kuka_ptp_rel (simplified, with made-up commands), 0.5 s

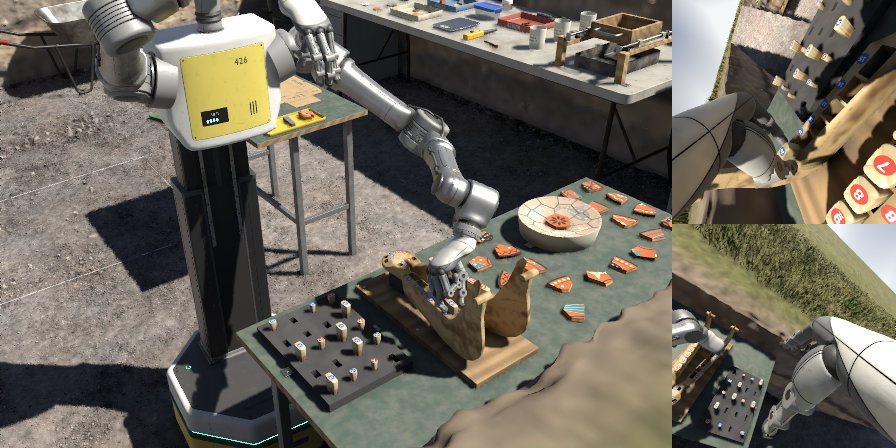R joints 117 38 -62 89 -96 101 -105, 529 56 604, 0 0 -100, 100 0 0, 104, tips 9 -10 133, 25 112 135, 7 113 135, -11 113 131. L joints 43 40 -36 77 83 -59 -77, 758 235 99, 42 -3 -91, 2 100 -3, 13, tips 15 -30 134, 16 -72 135, 7 -48 71, -11 -44 65. Torso joints 810. Base. Camera 1727 -537 1055, -76 39 -52, 48 88 -5

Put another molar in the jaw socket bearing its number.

R: PTP_REL {A1 0.03, A2 0.05, A3 0.03, A4 0.10, A5 0.03, A6 0.04, A7 0.07}
L: PTP_REL {A1 -0.75, A2 2.79, A3 0.34, A4 9.17, A5 -2.25, A6 -1.33, A7 7.98}
L: GRIP(14.0)
L: SET_middle({middle_x 0.1, middle_y 0.3, middle_z 3.8})
L: SET_ring({ring_x 0.1, ring_y 0.2, ring_z 3.8})
